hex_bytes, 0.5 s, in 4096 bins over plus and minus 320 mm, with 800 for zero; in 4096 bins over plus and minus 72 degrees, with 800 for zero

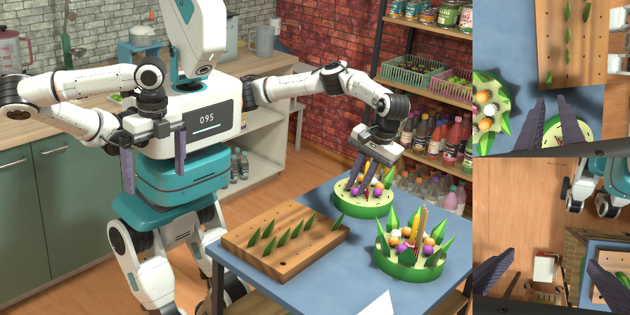R -170 646 1129, 0 100 0, 75 0 66, 128. L 341 741 1278, -20 97 16, -77 -26 59, 22. Base. Camera 1752, 1 46 89, 100 -3 0

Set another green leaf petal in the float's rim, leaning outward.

8008008008008008000008907F18F68037D789CD3B800800800
